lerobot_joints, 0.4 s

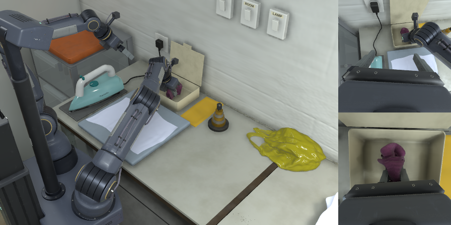R joints -27 74 20 40 -49 60 33, 663 145 783, 40 11 -91, 27 -96 0, 23. L joints -21 -2 -9 95 -25 56 10, 487 243 1035, 58 -5 -82, -8 -100 0, 110. Torso joints 346. Base. Camera -329 -1147 2008, 46 62 -64, 79 -62 -3
{"right_j1.pos": -26.6, "right_j2.pos": 74.1, "right_j3.pos": 19.8, "right_j4.pos": 40.1, "right_j5.pos": -49.0, "right_j6.pos": 60.5, "right_j7.pos": 32.9, "right_grip.pos": 21, "left_j1.pos": -21.3, "left_j2.pos": -1.6, "left_j3.pos": -9.2, "left_j4.pos": 95.0, "left_j5.pos": -25.3, "left_j6.pos": 55.9, "left_j7.pos": 9.8, "left_grip.pos": 100, "t1.pos": 345.6, "forward.pos": 0.0, "left.pos": 0.0, "turn_left.pos": 0.0}

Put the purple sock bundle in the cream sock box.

{"right_j1.pos": -26.7, "right_j2.pos": 74.6, "right_j3.pos": 19.8, "right_j4.pos": 39.5, "right_j5.pos": -48.9, "right_j6.pos": 60.8, "right_j7.pos": 32.7, "right_grip.pos": 76, "left_j1.pos": -21.3, "left_j2.pos": -1.6, "left_j3.pos": -9.2, "left_j4.pos": 95.0, "left_j5.pos": -25.3, "left_j6.pos": 55.9, "left_j7.pos": 9.7, "left_grip.pos": 100, "t1.pos": 345.6, "forward.pos": -0.2, "left.pos": 0.1, "turn_left.pos": 0.0}
